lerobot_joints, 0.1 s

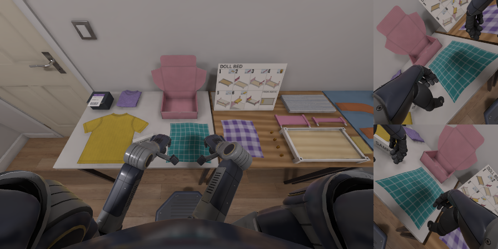R joints 75 -53 -56 128 -13 -67 -55, 347 -109 898, 0 0 -100, 97 26 0, 39, tips 15 20 124, 21 74 125, 4 75 125, -12 75 122, -28 77 109. L joints -28 -15 5 127 -4 -75 8, 348 102 898, 0 0 -100, -97 26 0, 40, tips 15 -19 124, 21 -74 126, 4 -75 125, -12 -75 122, -27 -77 110. Torso joints 638. Base. Head 0 56. Camera 102 1 1487, 56 0 -83, 0 -100 0
{"right_j1.pos": 74.6, "right_j2.pos": -53.4, "right_j3.pos": -56.0, "right_j4.pos": 127.6, "right_j5.pos": -12.5, "right_j6.pos": -67.0, "right_j7.pos": -54.7, "right_grip.pos": 41, "right_thumb_x.pos": 15.2, "right_thumb_y.pos": 19.7, "right_thumb_z.pos": 123.9, "right_index_x.pos": 20.7, "right_index_y.pos": 73.6, "right_index_z.pos": 125.4, "right_middle_x.pos": 4.2, "right_middle_y.pos": 74.7, "right_middle_z.pos": 125.1, "right_ring_x.pos": -12.3, "right_ring_y.pos": 75.1, "right_ring_z.pos": 121.7, "right_little_x.pos": -27.6, "right_little_y.pos": 76.6, "right_little_z.pos": 109.3, "left_j1.pos": -27.5, "left_j2.pos": -14.9, "left_j3.pos": 4.8, "left_j4.pos": 127.0, "left_j5.pos": -3.8, "left_j6.pos": -75.4, "left_j7.pos": 8.1, "left_grip.pos": 42, "left_thumb_x.pos": 15.0, "left_thumb_y.pos": -19.3, "left_thumb_z.pos": 124.2, "left_index_x.pos": 20.7, "left_index_y.pos": -74.0, "left_index_z.pos": 125.5, "left_middle_x.pos": 4.3, "left_middle_y.pos": -74.6, "left_middle_z.pos": 125.2, "left_ring_x.pos": -12.2, "left_ring_y.pos": -75.0, "left_ring_z.pos": 121.6, "left_little_x.pos": -27.3, "left_little_y.pos": -76.7, "left_little_z.pos": 109.6, "t1.pos": 638.3, "forward.pos": 0.0, "left.pos": 0.0, "turn_left.pos": 0.0, "pan.pos": 0.0, "tilt.pos": 56.0}

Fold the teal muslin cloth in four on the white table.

{"right_j1.pos": 73.6, "right_j2.pos": -51.8, "right_j3.pos": -53.5, "right_j4.pos": 125.3, "right_j5.pos": -9.8, "right_j6.pos": -64.7, "right_j7.pos": -54.4, "right_grip.pos": 41, "right_thumb_x.pos": 15.3, "right_thumb_y.pos": 19.9, "right_thumb_z.pos": 124.3, "right_index_x.pos": 20.7, "right_index_y.pos": 73.8, "right_index_z.pos": 125.4, "right_middle_x.pos": 4.2, "right_middle_y.pos": 74.6, "right_middle_z.pos": 125.1, "right_ring_x.pos": -12.3, "right_ring_y.pos": 74.9, "right_ring_z.pos": 121.7, "right_little_x.pos": -27.6, "right_little_y.pos": 76.5, "right_little_z.pos": 109.3, "left_j1.pos": -27.8, "left_j2.pos": -15.8, "left_j3.pos": 4.1, "left_j4.pos": 124.4, "left_j5.pos": -4.7, "left_j6.pos": -71.8, "left_j7.pos": 9.3, "left_grip.pos": 42, "left_thumb_x.pos": 15.2, "left_thumb_y.pos": -19.4, "left_thumb_z.pos": 124.0, "left_index_x.pos": 20.7, "left_index_y.pos": -74.6, "left_index_z.pos": 126.0, "left_middle_x.pos": 4.3, "left_middle_y.pos": -74.4, "left_middle_z.pos": 125.1, "left_ring_x.pos": -12.3, "left_ring_y.pos": -74.5, "left_ring_z.pos": 121.6, "left_little_x.pos": -27.2, "left_little_y.pos": -76.6, "left_little_z.pos": 109.6, "t1.pos": 637.3, "forward.pos": -0.1, "left.pos": 0.1, "turn_left.pos": 0.0, "pan.pos": 0.0, "tilt.pos": 56.0}
